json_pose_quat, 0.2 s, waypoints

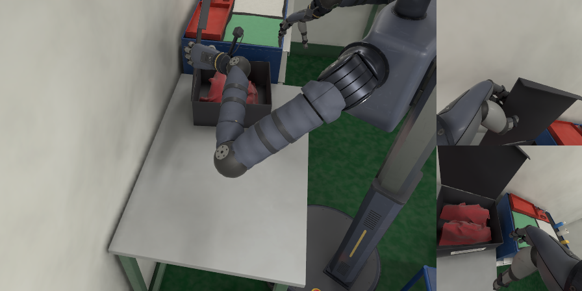R 450 -200 302, 0 0 -100, 100 0 0, 96, tips 15 -9 124, 21 103 125, 4 103 125, -13 103 122, -28 102 104. L 614 141 366, 69 -60 -40, -71 -66 -23, 30, tips 15 -24 124, 21 -69 125, 4 -69 125, -13 -70 122, -28 -72 109. Base. Camera -149 919 1055, 45 -51 -74, -75 -66 0
{"right": {"position": [0.450, -0.200, 0.302], "rotation": [0.002, -0.707, -0.707, 0.001], "gripper": 0.096, "thumb": [0.015, -0.009, 0.124], "index": [0.021, 0.103, 0.125], "middle": [0.004, 0.103, 0.125], "ring": [-0.013, 0.103, 0.122], "little": [-0.028, 0.102, 0.104]}, "left": {"position": [0.614, 0.141, 0.366], "rotation": [0.127, 0.740, -0.390, 0.534], "gripper": 0.030, "thumb": [0.015, -0.024, 0.124], "index": [0.021, -0.069, 0.125], "middle": [0.004, -0.069, 0.125], "ring": [-0.013, -0.070, 0.122], "little": [-0.028, -0.072, 0.109]}, "base": [0.000, 0.000, 0.000]}

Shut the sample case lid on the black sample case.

{"right": {"index": [0.021, 0.104, 0.125]}, "left": {"position": [0.582, 0.115, 0.354], "rotation": [0.083, 0.704, -0.445, 0.546], "ring": [-0.013, -0.069, 0.122], "little": [-0.027, -0.072, 0.109]}}
